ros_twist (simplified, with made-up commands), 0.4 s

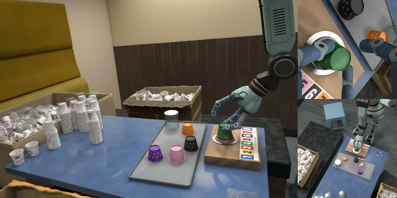R 446 101 93, 65 10 -75, 51 -79 34, 42, tips 0 -29 147, 25 14 147, -26 15 147. Camera 284 823 419, 50 -81 -29, -86 -49 -10

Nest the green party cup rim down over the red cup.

twist: {linear: {x: 0.000, y: -0.001, z: -0.010}, angular: {x: 0.00, y: 0.00, z: 0.00}}
gripper: {position: 0.041}
thumb: {thumb_x: 0.000, thumb_y: 0.000, thumb_z: 0.000}
index: {index_x: 0.000, index_y: 0.000, index_z: 0.000}
middle: {middle_x: 0.000, middle_y: 0.000, middle_z: 0.000}
